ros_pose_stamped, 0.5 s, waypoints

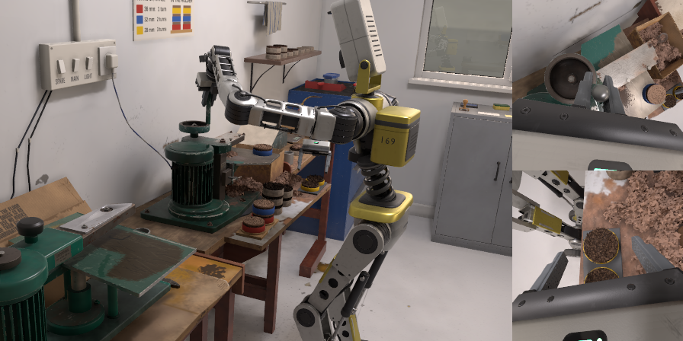R 309 -260 868, -17 62 -77, 96 27 0, 100. L 585 115 1155, 42 -31 -85, -60 -80 0, 17. Base. Camera -475 1751 1518, 44 -85 -30, -88 -47 5
right_pose: {position: {x: 0.3089, y: -0.2597, z: 0.8676}, orientation: {x: -0.567, y: -0.750, z: -0.207, w: 0.271}}
right_gripper: {position: 0.1005}
left_pose: {position: {x: 0.5845, y: 0.1149, z: 1.1555}, orientation: {x: 0.913, y: -0.305, z: 0.257, w: 0.086}}
left_gripper: {position: 0.0171}
base: {forward: 0.0000, left: 0.0000, turn_left: 0.000}

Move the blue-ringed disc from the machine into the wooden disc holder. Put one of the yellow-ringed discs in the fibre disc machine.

right_pose: {position: {x: 0.3096, y: -0.2601, z: 0.8672}, orientation: {x: -0.567, y: -0.750, z: -0.207, w: 0.271}}
left_pose: {position: {x: 0.5965, y: 0.1054, z: 1.1553}, orientation: {x: 0.910, y: -0.310, z: 0.260, w: 0.088}}
left_gripper: {position: 0.0598}
